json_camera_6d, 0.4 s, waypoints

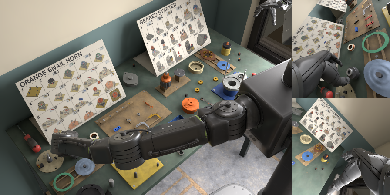R 559 -370 1527, 1 67 74, -70 -52 49, 81, tips 13 -10 103, 18 89 104, 3 90 105, -11 90 102, -24 88 86. L -297 200 1294, -20 63 75, -15 73 -66, 23, tips 13 -14 104, 13 -64 105, 5 -36 63, -8 -34 56, -18 -33 50. Base. Camera 1164, -1 -67 -74
{"right": {"position": [0.559, -0.370, 1.527], "rotation": [-0.716, 0.524, -0.461, -0.698, -0.525, 0.487], "gripper": 0.081, "thumb": [0.013, -0.010, 0.103], "index": [0.018, 0.089, 0.104], "middle": [0.003, 0.090, 0.105], "ring": [-0.011, 0.090, 0.102], "little": [-0.024, 0.088, 0.086]}, "left": {"position": [-0.297, 0.200, 1.294], "rotation": [0.969, 0.242, 0.052, -0.148, 0.735, -0.662], "gripper": 0.023, "thumb": [0.013, -0.014, 0.104], "index": [0.013, -0.064, 0.105], "middle": [0.005, -0.036, 0.063], "ring": [-0.008, -0.034, 0.056], "little": [-0.018, -0.033, 0.050]}, "base": [0.000, 0.000, 0.000]}

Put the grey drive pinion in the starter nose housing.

{"right": {"position": [0.559, -0.370, 1.527], "rotation": [-0.716, 0.524, -0.462, -0.698, -0.525, 0.487], "gripper": 0.081, "thumb": [0.013, -0.010, 0.103], "index": [0.018, 0.089, 0.104], "middle": [0.003, 0.090, 0.105], "ring": [-0.011, 0.090, 0.102], "little": [-0.024, 0.088, 0.086]}, "left": {"position": [-0.297, 0.218, 1.314], "rotation": [0.969, 0.241, 0.052, -0.148, 0.735, -0.662], "gripper": 0.024, "thumb": [0.013, -0.014, 0.104], "index": [0.013, -0.065, 0.105], "middle": [0.005, -0.037, 0.062], "ring": [-0.008, -0.034, 0.056], "little": [-0.018, -0.033, 0.050]}, "base": [0.000, 0.000, 0.000]}
